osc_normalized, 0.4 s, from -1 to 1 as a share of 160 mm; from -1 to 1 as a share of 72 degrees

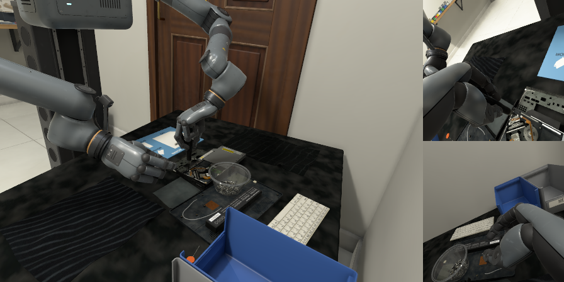R 514 -104 642, 30 81 -50, 94 -34 1, 8, tips 17 29 123, 25 64 125, 6 44 75, -13 40 67. L 449 57 616, 3 -5 -100, 54 84 -3, 8, tips 16 -34 123, 24 -58 124, 6 -59 124, -14 -43 56. Base. Camera 883 -468 960, -50 74 -44, 81 59 7

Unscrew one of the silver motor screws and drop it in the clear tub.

[0.000, 0.000, 0.000, 0.000, 0.000, 0.000, 0.83, 0.000, 0.000, 0.000, 0.000, 0.000, 0.000, 0.000, 0.000, 0.000, 0.000, 0.000, 0.000, 0.004, -0.021, 0.000, 0.003, 0.000, 0.557, 1.00, 0.000, 0.000, 0.000, 0.000, 0.000, 0.000, 0.000, 0.000, 0.000, 0.000, 0.000, 0.000, 0.000, 0.000, 0.000]
